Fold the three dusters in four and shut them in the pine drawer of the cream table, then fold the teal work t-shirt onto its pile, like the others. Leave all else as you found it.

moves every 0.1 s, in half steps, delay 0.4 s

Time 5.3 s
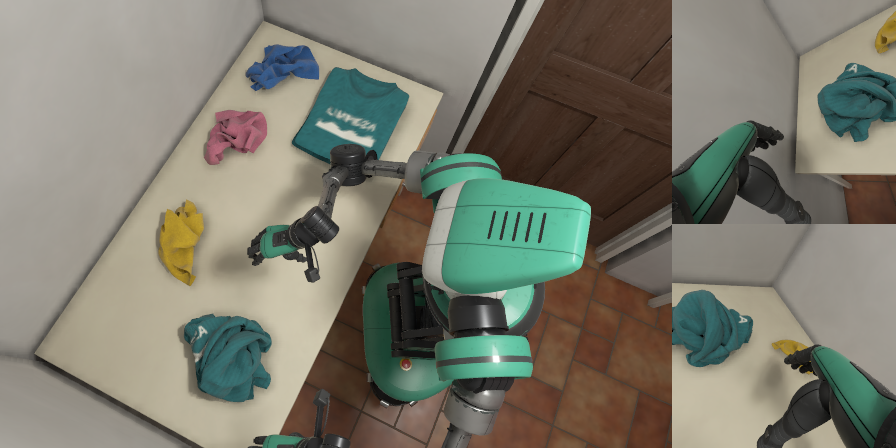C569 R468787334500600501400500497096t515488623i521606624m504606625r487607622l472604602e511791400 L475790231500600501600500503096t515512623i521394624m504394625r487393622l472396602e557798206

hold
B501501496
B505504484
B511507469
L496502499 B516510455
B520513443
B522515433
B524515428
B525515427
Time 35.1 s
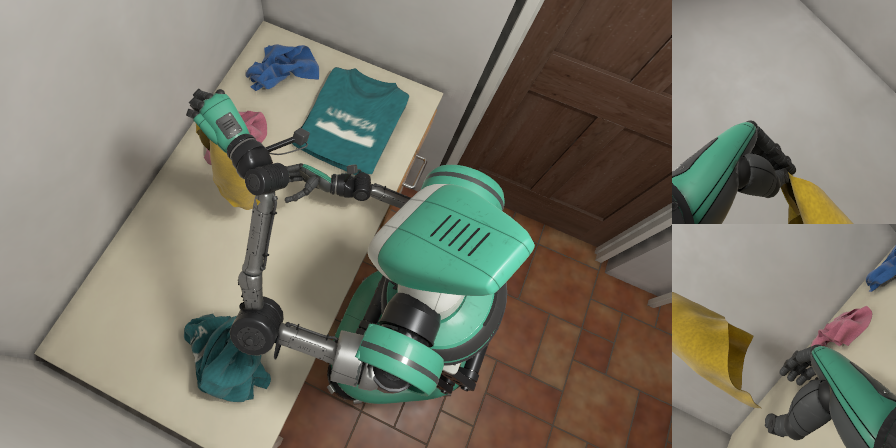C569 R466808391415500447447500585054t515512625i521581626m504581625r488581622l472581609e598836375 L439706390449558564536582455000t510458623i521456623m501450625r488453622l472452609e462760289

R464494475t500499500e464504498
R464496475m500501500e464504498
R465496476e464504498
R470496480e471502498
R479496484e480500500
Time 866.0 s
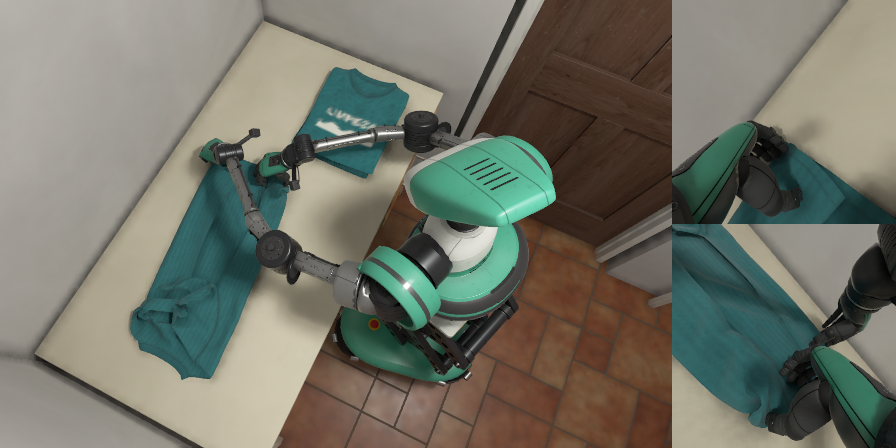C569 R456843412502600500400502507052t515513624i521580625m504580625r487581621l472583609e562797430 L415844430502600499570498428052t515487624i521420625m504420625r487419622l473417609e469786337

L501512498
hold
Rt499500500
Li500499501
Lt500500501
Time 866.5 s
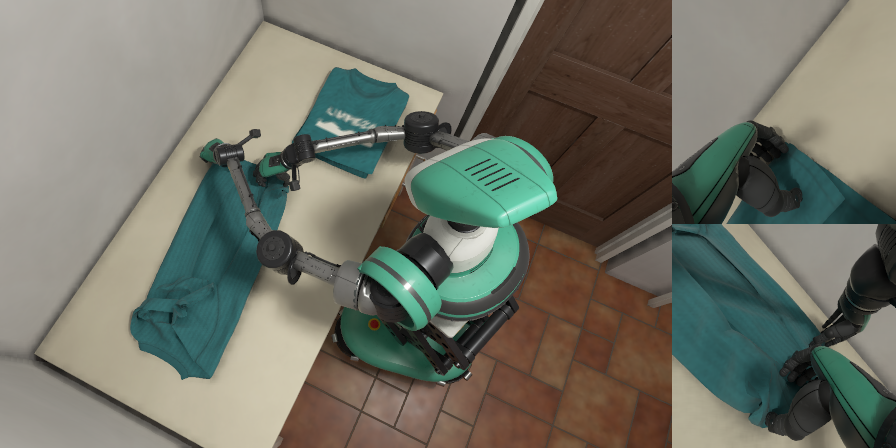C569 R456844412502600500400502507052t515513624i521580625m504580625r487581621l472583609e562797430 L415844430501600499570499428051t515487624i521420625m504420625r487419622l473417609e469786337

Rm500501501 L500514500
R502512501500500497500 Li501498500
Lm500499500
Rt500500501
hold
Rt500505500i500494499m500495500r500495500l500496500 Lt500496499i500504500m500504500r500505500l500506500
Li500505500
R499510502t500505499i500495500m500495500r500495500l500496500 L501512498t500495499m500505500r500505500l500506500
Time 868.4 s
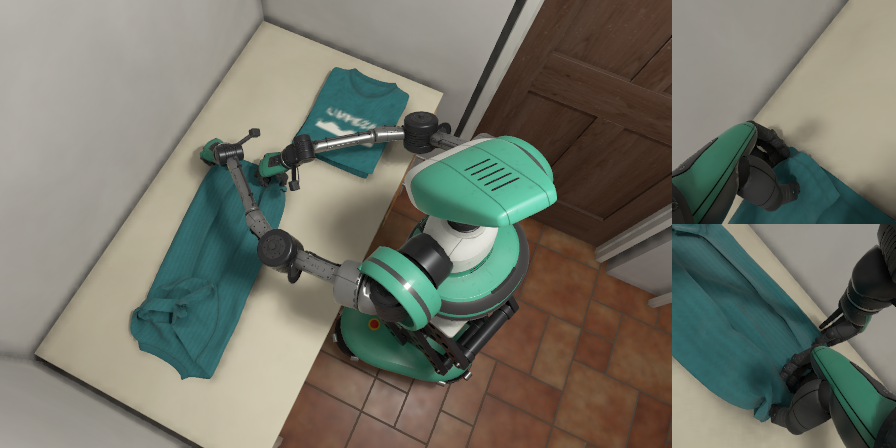C569 R456844412502600500400502507032t515524624i521571626m504571625r487566622l473570609e562797429 L415844430502600499570498428032t515477624i521429625m504431625r487435622l472435609e469786338

Rt500505500m500495500r500495500l500494500 Lt500494499i501504500m500505500r500506500l500505500
R502510501t500505500i500494500m500496500r500495500l500494500 Lt500494499m500505500r500506500l500505500
Rt500505500i500494500m500495500r500494500l500494500 L500512497496500499500t500494500i500503501m500505500r500506500l501505500
R502512501499500494500t500506500i500494500r500494500l500494500 Li500503501m500505500r500506499l501505500
Rt500506499i500498499m500495500r500494500l500494500 L501514498495500496500t500495500i500504501m500505500r500505499
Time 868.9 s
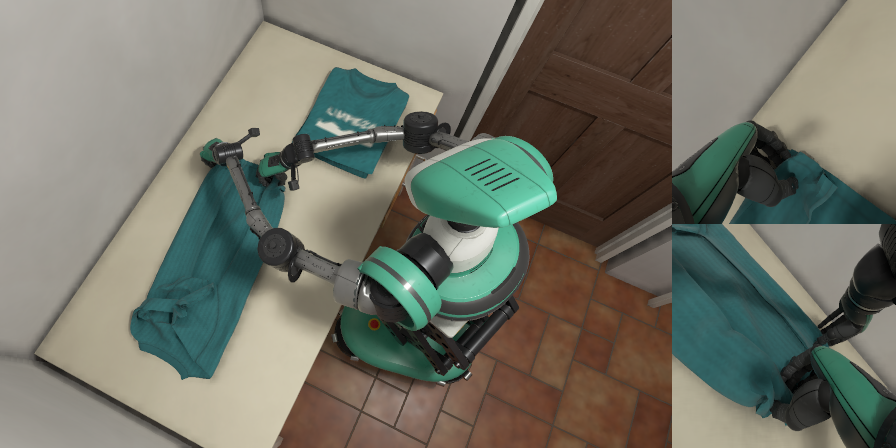C569 R456844412503600500400503507020t515529624i521564626m504565625r487558622l472561610e562797429 L415844430503600498570497428020t515472625i520434625m504438625r487443622l472443609e470786339

Rt499507499m500495500r500495499l500495500 L500514497t500493500i500505500m500506500
R502512501501502496500t499507499m500495500 Lt500493500i500505500m500506500l500501500
Rt500503500m500495500 L500514497497500498500t500492499i500505500m500506499
R502512501499500494500t500509497i500495499m500498499r501504500l501505499 Li500505500m500506499
Rt502524491i500487496m501494497r501503500 L500514497t500496499i500506500
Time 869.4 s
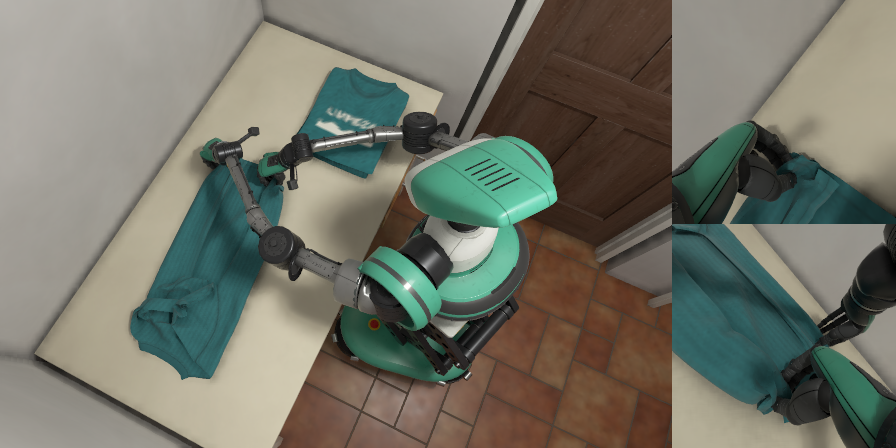C569 R456844412504600499400504506010t516534625i521561626m504559625r487550623l472551610e561797429 L415844430504600497570495428008t515466625i521441626m504445626r487452621l473450609e470786340

Rt504536482i499481492m501490495l500504500 Lt500488496i500504498m501504498
Rt504538480i499481492m501489495 Lt502472490i499512495m501508496
Lt504459481i499518491m501511494
Lt505456477i498521490m501513493
hold
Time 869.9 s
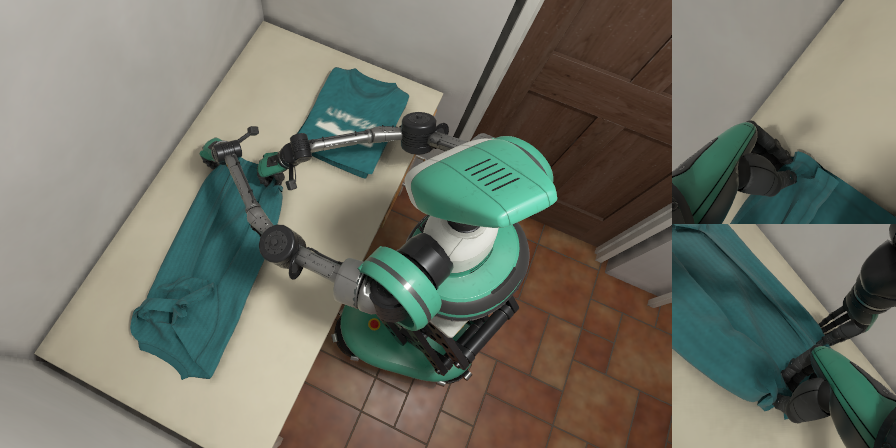C569 R456844412506600500400506507005t516537624i521559625m504557625r488551622l473553609e560796428 L415844430504600496569494428002t515465626i521446626m503449627r487453621l473451609e471785341

hold
hold
hold
R502504501500500500500 L501506498
R502494501 L503498500
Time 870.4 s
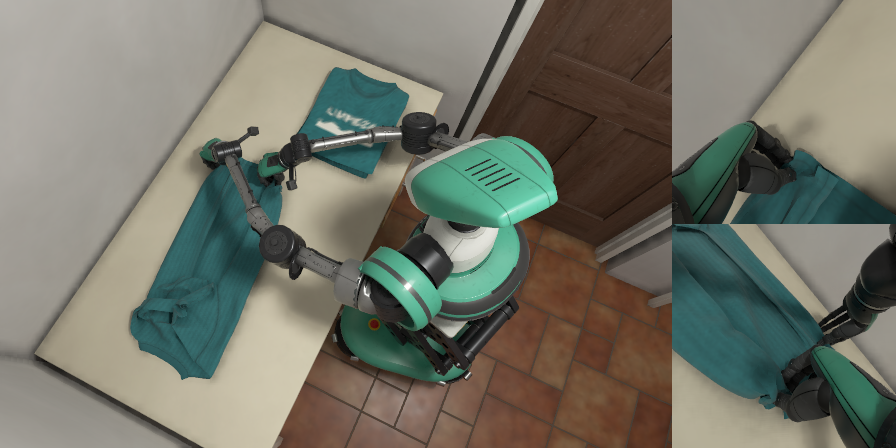C569 R456844412507600500400507507003t516539624i521558625m504556625r488552622l472554609e560796428 L415844430504600496570494428000t517462626i522446626m507448627r487453621l473451609e471785341

R503482500 L503484500499500502500
R506470499499502502500 L505470496
R508464496499502504500 L506462495
R509462494500500503500 L508462496502500501500
R509464494500500503500 L510464497503500502500
R509466494 L508466496
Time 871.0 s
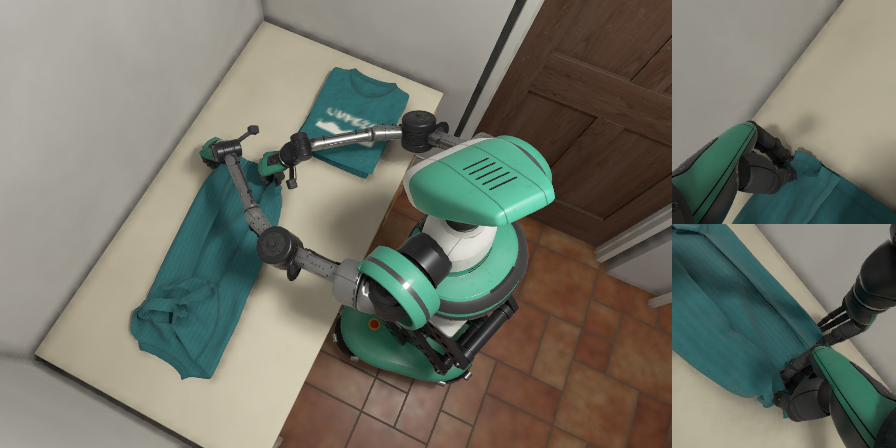C569 R457841412506600500400506507003t516539624i521558625m504556625r488552622l472554609e561796429 L416842430504600495570494428000t517462626i522446626m507448627r487453621l473451609e470785339

R510468493500500503500 L511466496502500501500
R512466491 L514466495502500501500
R516468492 L516468495502502501500
R517468490499500502500 L516470495502500501500
R513474492 L514476495502500501500
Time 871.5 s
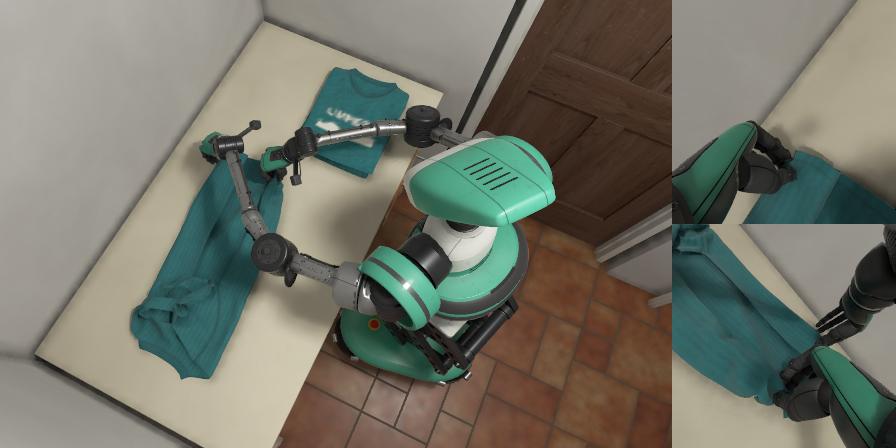C569 R459833411503600500400503508003t516539624i521558625m504556625r488552622l472554609e563794432 L418833429503600497570496428000t517462626i522446626m507448627r487453621l473451609e467783335

R509482494500500503500 L511482498
R505492496 L506490499
hold
hold
hold
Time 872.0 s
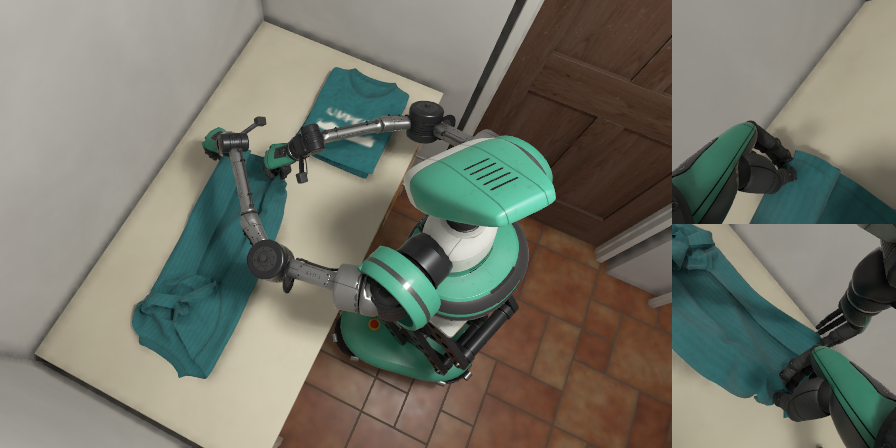C569 R462824409501600500400501508003t516539624i521558625m504556625r488552622l472554609e565793435 L421825428501600499569498428000t517462626i522446626m507448627r487453621l473451609e465781330

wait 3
R510490497 L509490502
R520480493 L519482502
R532470491500502500500 L530470503500502503500e494486491
R540464490498504499500e517488520 L539462504
R544462491 L542460507502502501500
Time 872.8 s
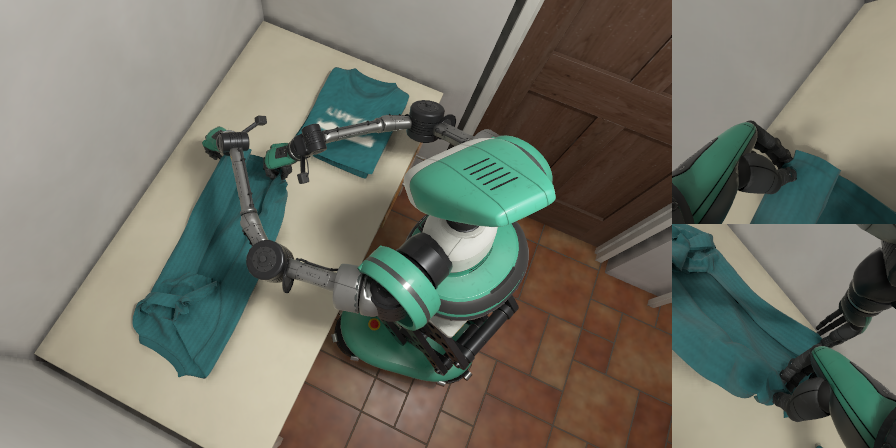C569 R463824409500600500400500508003t516539624i521558625m504556625r488552622l472554609e565793435 L422824428501600499569498428000t517462626i522446626m507448627r487453621l473451609e465780330

R545464494501504498500 L542462507
R545466496501504498500 L544468508500502500500
R545468496 L544468511500502500500
R547472497498502499500 L546472512500502500500
R546474499498504499500 L546474512500502500500
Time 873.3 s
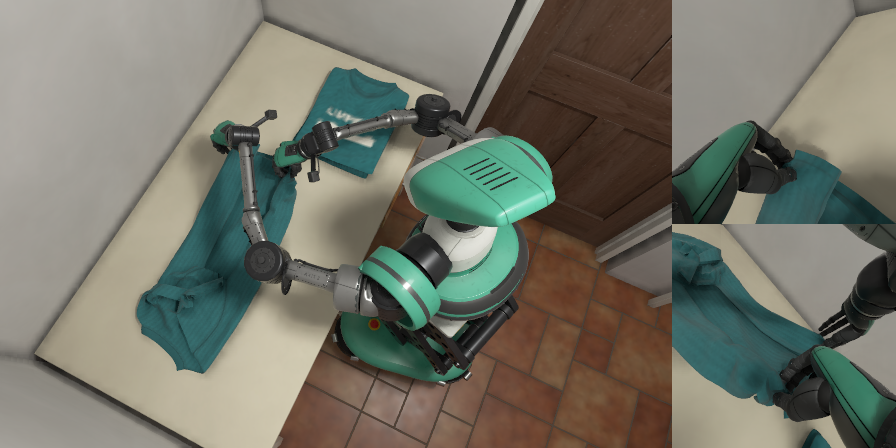C569 R471816406500600500400500509003t516539624i521558625m504556625r488552622l472554609e570791440 L430816429500600499568500427000t517462626i522446626m507448627r487453621l473451609e464777328

R546478499 L547478510500502500500
R544480501501502498500 L546480512
R546482502 L549482514
R548484506 L549482514500502500500
R550484510498502499500 L550482517e505488516
